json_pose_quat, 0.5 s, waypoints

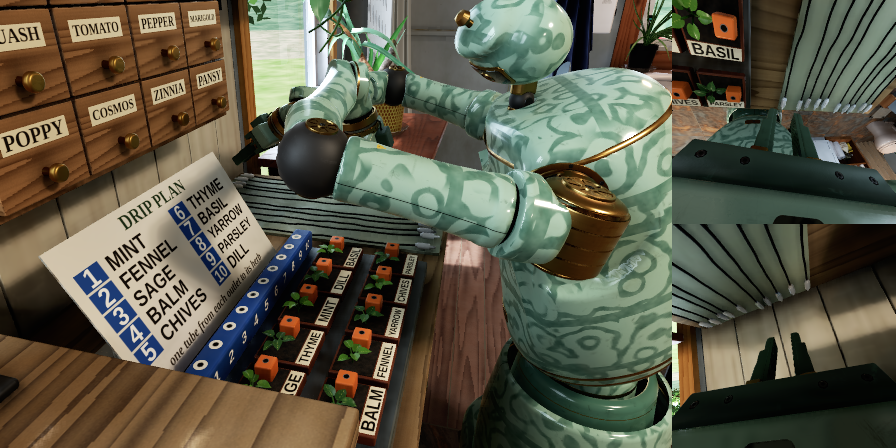R 750 -192 122, 78 -11 -61, 20 98 7, 21. L 417 -63 126, -31 -18 -93, -9 -97 22, 21. Base. Camera 341 793 463, 17 -88 -44, -98 -19 -1
{"right": {"position": [0.750, -0.192, 0.122], "rotation": [0.439, 0.106, 0.892, -0.011], "gripper": 0.021}, "left": {"position": [0.417, -0.063, 0.126], "rotation": [0.104, 0.981, -0.062, -0.150], "gripper": 0.021}, "base": [0.000, 0.000, 0.000]}

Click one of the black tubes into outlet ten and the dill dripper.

{"right": {"position": [0.832, -0.154, 0.044], "rotation": [0.421, 0.026, 0.907, -0.022]}, "left": {"position": [0.348, -0.098, 0.048], "rotation": [-0.001, 0.924, -0.037, -0.380]}}
